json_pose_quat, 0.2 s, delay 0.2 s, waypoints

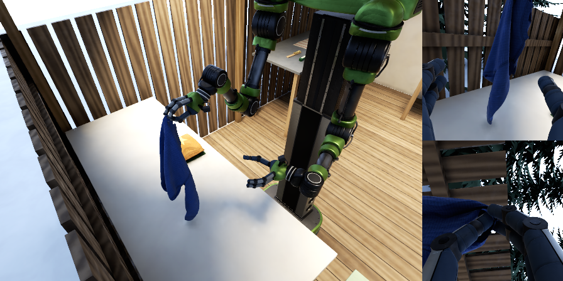R 690 -111 600, 100 9 3, -3 0 100, 0, tips 0 -7 146, 12 2 147, -12 5 147. L 511 120 378, 80 -59 8, -60 -80 0, 116, tips 0 68 146, 12 -66 147, -12 -66 147. Base. Camera 1004 590 1134, -43 -62 -66, -79 61 -5
{"right": {"position": [0.690, -0.111, 0.600], "rotation": [0.484, 0.468, 0.514, 0.531], "gripper": 0.000, "thumb": [0.000, -0.007, 0.146], "index": [0.012, 0.002, 0.147], "middle": [-0.012, 0.005, 0.147]}, "left": {"position": [0.511, 0.120, 0.378], "rotation": [0.233, 0.644, -0.212, 0.697], "gripper": 0.116, "thumb": [0.000, 0.068, 0.146], "index": [0.012, -0.066, 0.147], "middle": [-0.012, -0.066, 0.147]}, "base": [0.000, 0.000, 0.000]}

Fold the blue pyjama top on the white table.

{"right": {"position": [0.690, -0.111, 0.601], "rotation": [0.484, 0.468, 0.514, 0.532], "thumb": [0.000, 0.019, 0.131], "index": [0.012, -0.018, 0.136], "middle": [-0.012, -0.015, 0.136]}, "left": {"position": [0.518, 0.083, 0.374], "rotation": [0.205, 0.663, -0.192, 0.694], "gripper": 0.099, "thumb": [0.000, 0.057, 0.145], "index": [0.012, -0.056, 0.146], "middle": [-0.012, -0.057, 0.146]}}
